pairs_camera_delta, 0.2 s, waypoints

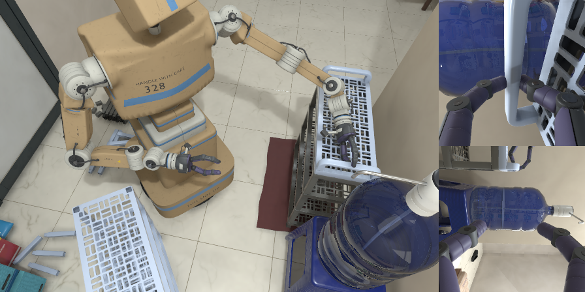R -10 76 1059, 99 12 -10, -2 -55 -83, 60, tips 0 -38 146, 0 38 146. L 465 65 1029, 6 94 -33, -1 33 94, 9, tips 0 13 145, 0 -12 146. Camera 1588, -1 -55 -83

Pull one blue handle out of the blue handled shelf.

R: position x=+0 y=+0 z=+0 rotation rx=-0.4 ry=-0.7 rz=+0.1 grip=+1 thumb thumb_x=+0 thumb_y=+0 thumb_z=+1 index index_x=+0 index_y=+0 index_z=+0 | L: position x=+0 y=-11 z=-10 rotation rx=+0.1 ry=+0.0 rz=+0.0 grip=-9 thumb thumb_x=+0 thumb_y=-21 thumb_z=-11 index index_x=+0 index_y=+31 index_z=-18
